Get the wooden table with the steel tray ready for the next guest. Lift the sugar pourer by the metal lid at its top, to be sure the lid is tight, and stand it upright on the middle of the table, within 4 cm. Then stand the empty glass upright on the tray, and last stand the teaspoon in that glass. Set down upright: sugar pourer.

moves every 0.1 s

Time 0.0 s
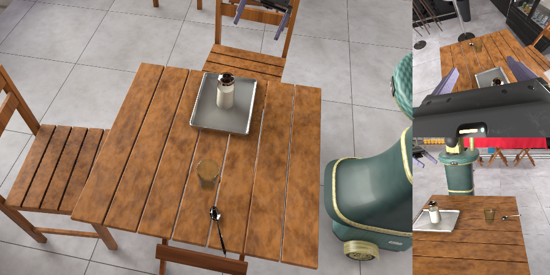C554 R536654452459552425409486539110e618579470

hold
R500504501500504499500
R499511502501509497500
R497521503502517495500
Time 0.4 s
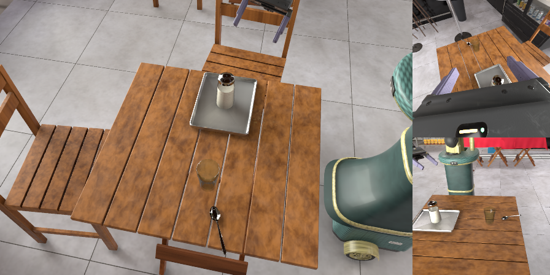C554 R536657453456553428412487545110e618578469

R495532504502526493497
R495536505502531493500
R496535505501530494500
R497533505500528496500e500504507
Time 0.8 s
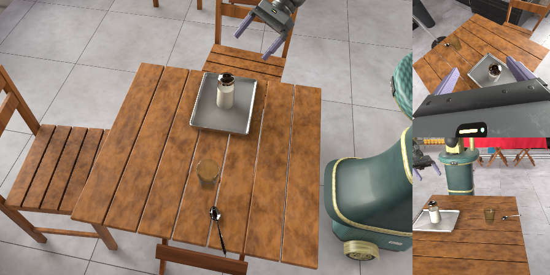C554 R533673455434560455441495580107e619576467

R498529505499525497500e496506504
R499524505499522498500e487504488
R498522503499520499500e479504473
R497525504498522500500e471508463
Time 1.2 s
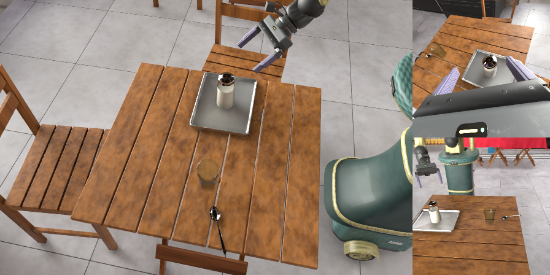C554 R532684457424561477470498595107e614579463

R496527506497525501500e466514455
R495525505499519502500e470518463
R495523503500509502500e477519481
R496516502e486514495
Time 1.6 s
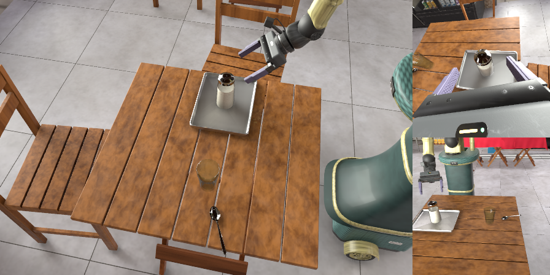C554 R531695458420559493491500600107e602586450

R498506501500501500497
R500500499500500500497
hold
hold
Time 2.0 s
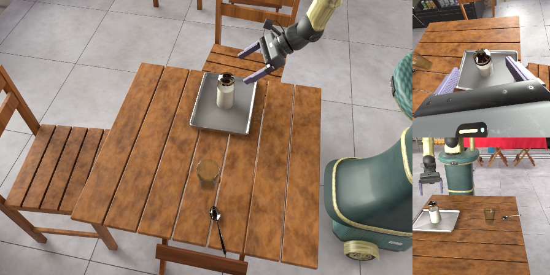C554 R530696458420559493491500600104e600587450

hold
R499501500500500500496
R494504500
R488509500500500500488
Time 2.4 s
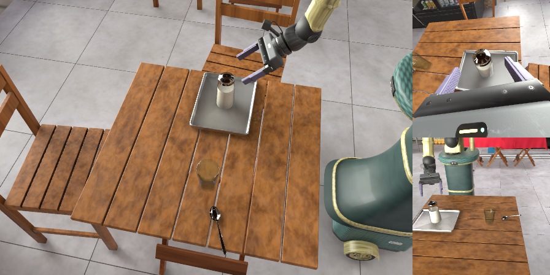C554 R529697458420559493491500600100e599588450

R479515499
R473519499
R474519498
R479515498
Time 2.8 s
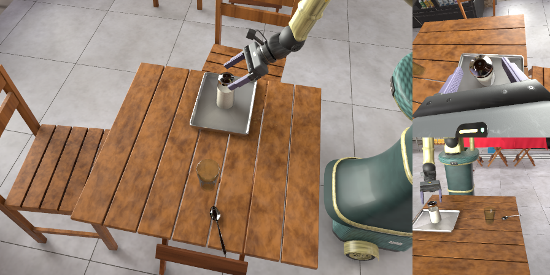C554 R518705458420559493491500600088e593597449

R486510499
R492506499
R496503499
hold
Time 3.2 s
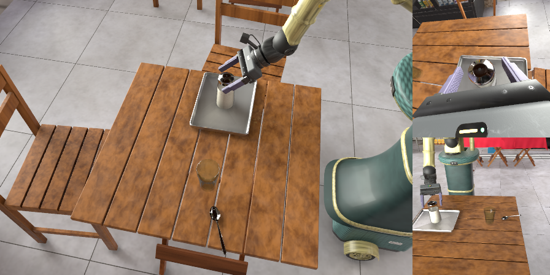C554 R514708458420559493491500600088e591601449

hold
R501499501501500500460
R500499500501500500460
R500500500500500500460
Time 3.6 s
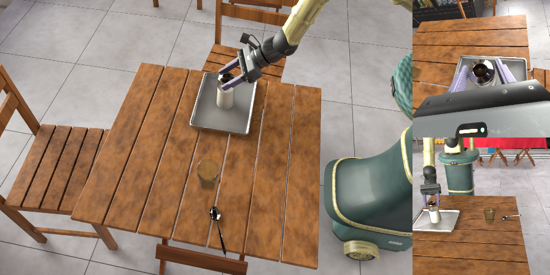C554 R514707457420559493491500600054e590601449

R500500500500500500460
R501500501500500500490
R501500501500500500490
R500499501500500500490
R500495500
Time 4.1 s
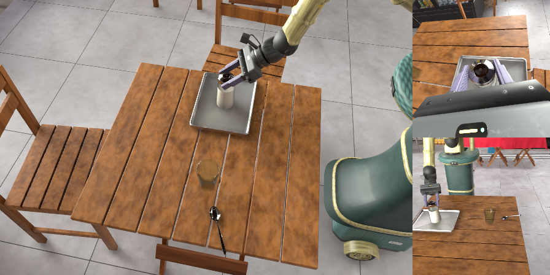C554 R514707458420559493491500600053e591601449

R500489500
R500479500
R500473500
R500476500
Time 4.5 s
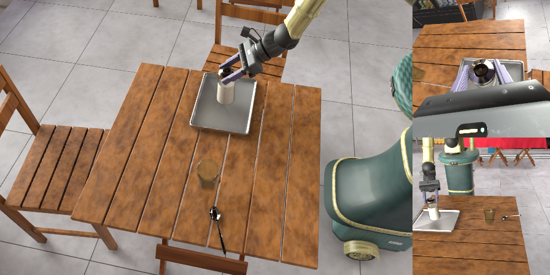C554 R514700458420560493491500600053e594595449

R500483500
R501491500
hold
hold
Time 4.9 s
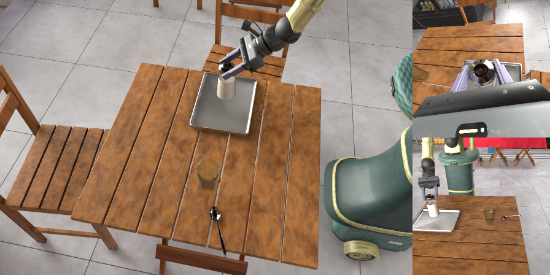C554 R515696458420559493491500600053e596592448

R500499500
R500499499
R498499491500499500500
R496499481500497500500
R492500466500495500500
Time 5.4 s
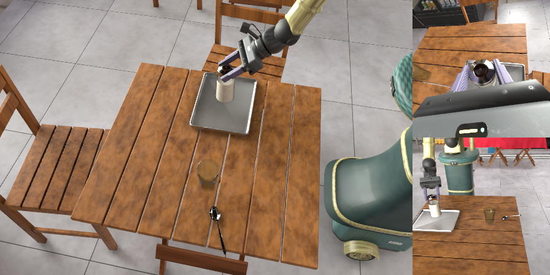C554 R513696454420559491489500599053e595592447

R489500454500493500500
R488500447500492500500
R488500447500492500500
R488500447499492500500
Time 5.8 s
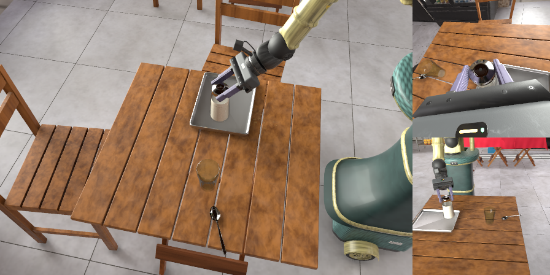C554 R508697432422560483478500598053e593594437

R488502449499492501500
R490510458500493501500
R493517469500495500500
R497521484e490518494
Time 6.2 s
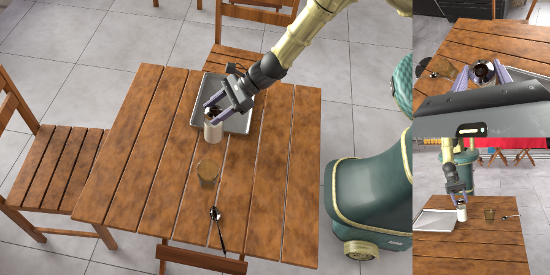C554 R504701415423559475469500595053e589600429

R500520495
R501514501
R501506501
R501501501
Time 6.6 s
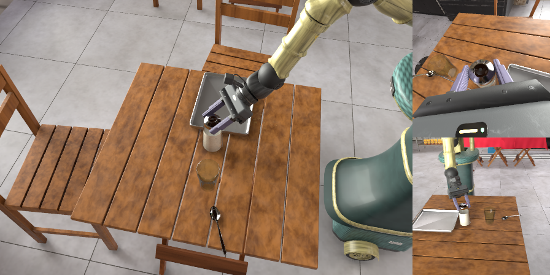C554 R503708412424559474468500595053e586605428

hold
hold
R501502501500500500530
hold
R500502500
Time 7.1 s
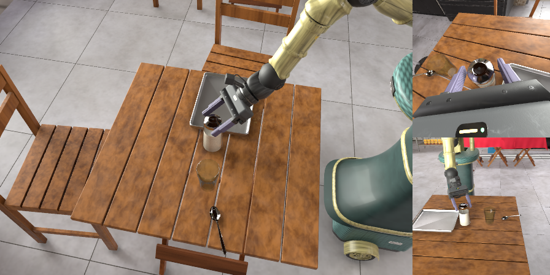C554 R503709413423559474468500595081e586606428

hold
R504497501
R510491503
R521483506
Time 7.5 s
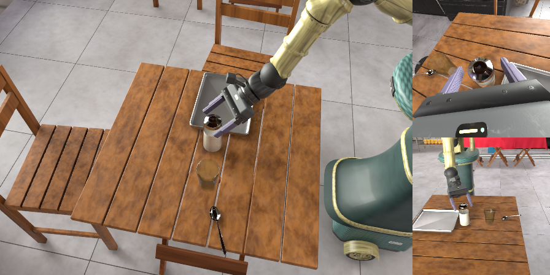C554 R505708413424559474468500595083e587604428

R533476508
R540477500500500500504
R542483486500502500500
R534493477500503500506
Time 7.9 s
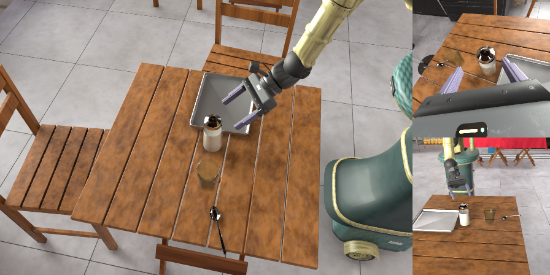C554 R521699413423559475469500595087e595591425

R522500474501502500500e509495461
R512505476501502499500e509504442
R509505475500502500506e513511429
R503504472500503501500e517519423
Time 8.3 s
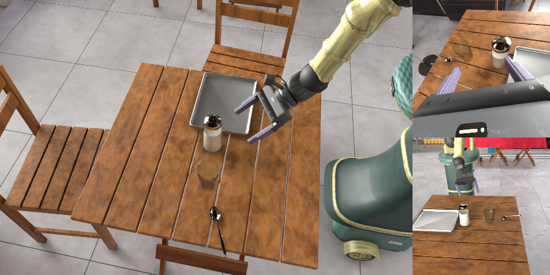C554 R528700402423559477472500596099e599592402

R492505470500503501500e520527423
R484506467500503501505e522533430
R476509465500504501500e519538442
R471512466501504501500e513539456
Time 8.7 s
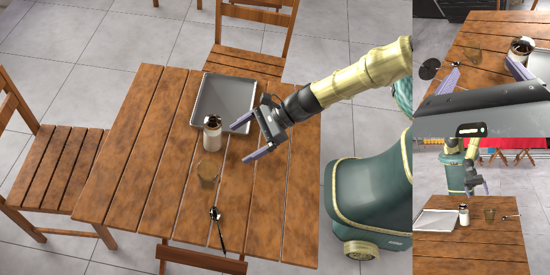C554 R522703388421559480476500597104e607605374

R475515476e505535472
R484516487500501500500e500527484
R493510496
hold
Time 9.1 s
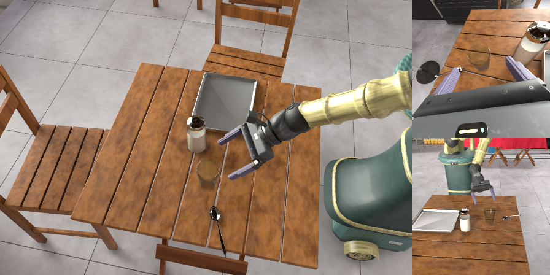C554 R515709380421559482478500598104e608617366

hold
hold
R500500500
R497503499
R492508497
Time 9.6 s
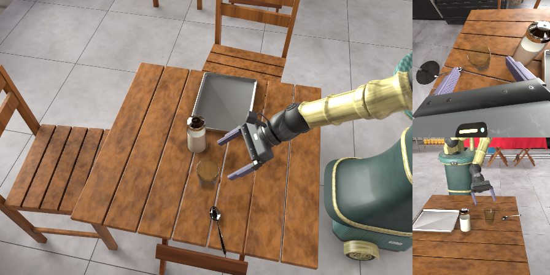C554 R515709380421559482478500598104e608617366

R485514495500500500496
R477521493e489527501
R474524492e487533502
R476522492e488529504
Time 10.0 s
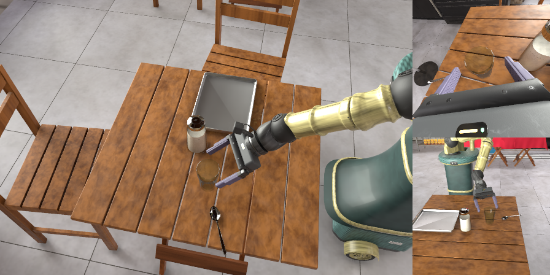C554 R505718378421559482478500598100e603628366

R481516494e489519507
R487510497e492513506
R492505499
hold
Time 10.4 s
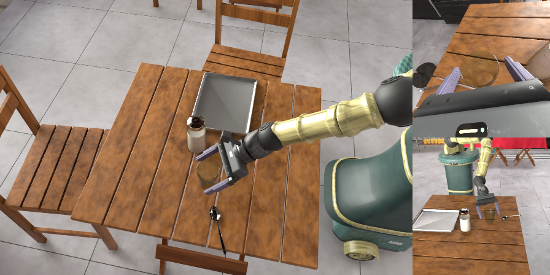C554 R499723376421559482478500598100e600634369

hold
R500499500500500500460
R500499499500500500460
R500499499500500500460
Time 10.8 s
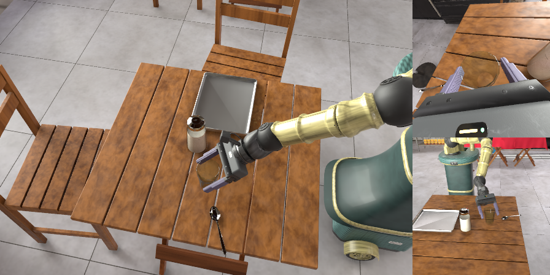C554 R499723376421559482478500598073e600634369

R500499500500500500460
R500500500500500500490
R500500500500500500490
R500499500500500500490
R500495500
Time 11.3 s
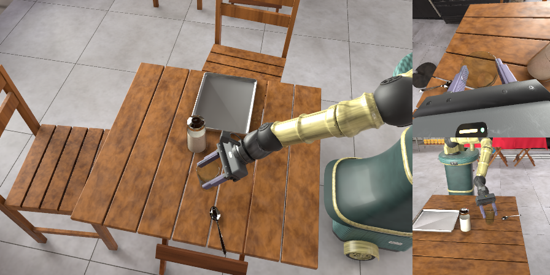C554 R499723376421559483478500598062e600634369

R500490500
R501481500
R501475501
R500477500
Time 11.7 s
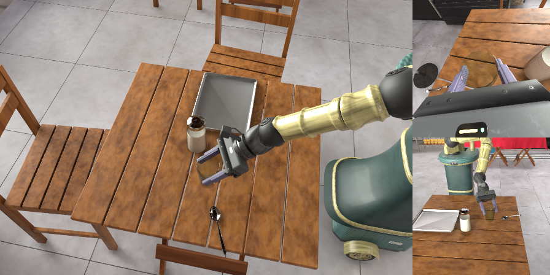C554 R499716376421559482478500598062e601628370

R500485500
R500493500
hold
R500499501
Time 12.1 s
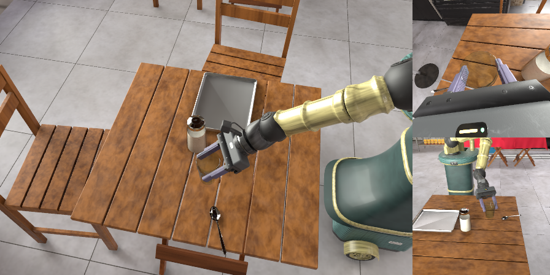C554 R499712376421559483478500598062e601624371

hold
R501499501
R507499505
R515499512500501500500
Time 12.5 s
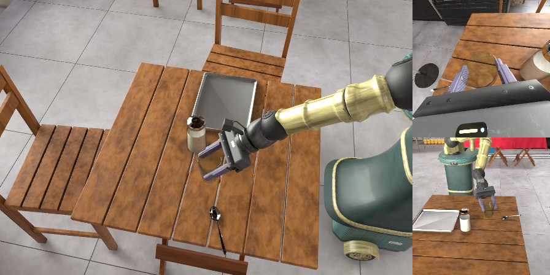C554 R501712377421559483479500598062e601624370

R526499522
R535498531500502500500
R539498537
R538499540500502500500
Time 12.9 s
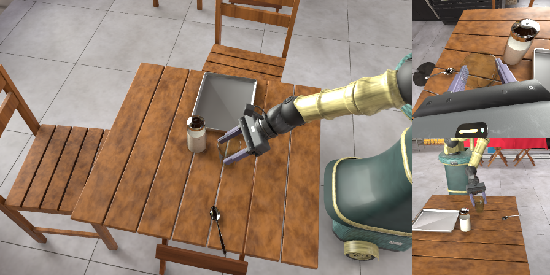C554 R516711391421559485481500598062e605619368

R535499543500502500500e499497502
R532499545500502500500
R526500548500502500500
R520500552500503500500
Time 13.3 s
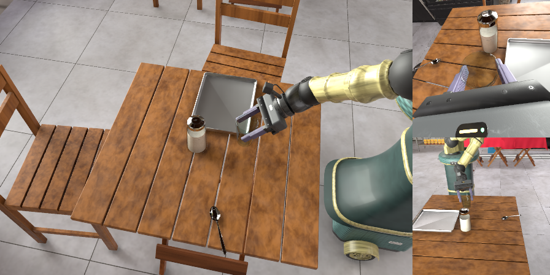C554 R528711411420559487484500599062e602618372

R510500554
R501499554500502500500e476506532
R490499553500502500500e476508534
R481499551500502500500e477508537
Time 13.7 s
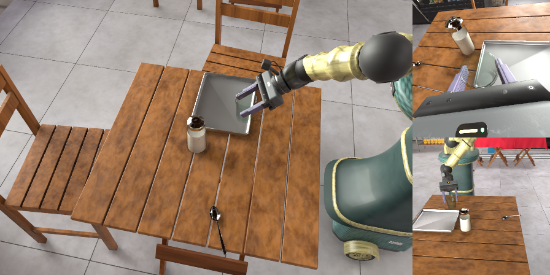C554 R527711434420558490487500599062e592620385

R477500550500502500500e479508538
R478500548500503500500e482509537
R481506541e484514533
R485515532
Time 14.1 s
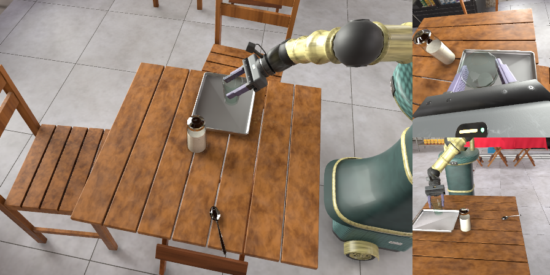C554 R518713454419559492490500599062e584625401

R492521518
R498522506
R500516500
R500509499
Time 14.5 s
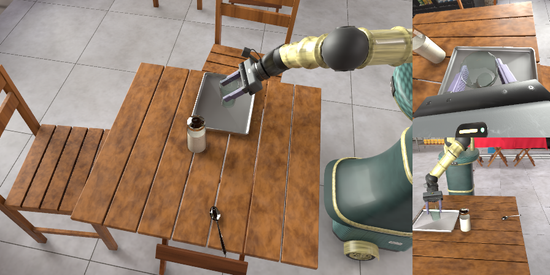C554 R516722457419558492490500600062e581633407

R501504500
hold
hold
hold
R500500499500500500530
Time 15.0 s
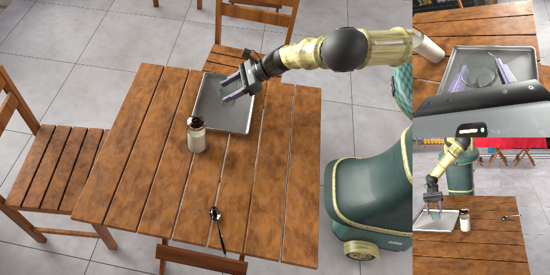C554 R517722457419558492490500600062e580634407

hold
hold
hold
R503497501
